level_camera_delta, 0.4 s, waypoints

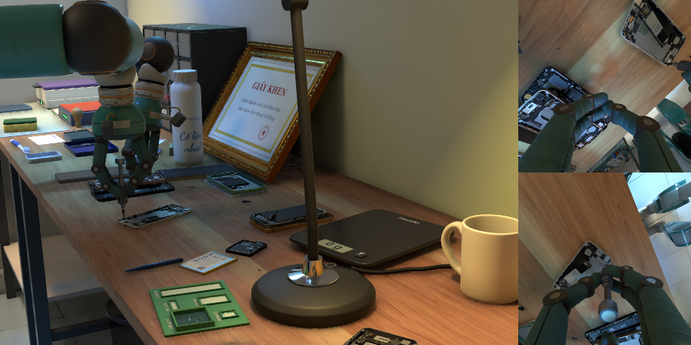R -245 326 1205, 0 100 0, -100 0 -1, 4, tips 0 -11 144, 12 10 146, -12 11 146. L -250 339 1356, -20 95 -24, -34 -29 -89, 0, tips 0 5 145, 12 -3 147, -12 -5 146. Base. Camera 391, -1 25 97, 100 2 0

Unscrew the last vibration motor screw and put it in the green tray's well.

R500498499500500500496t500521489i500484492m500484493 L500500500t500498500i500502499m500501499 B500500500
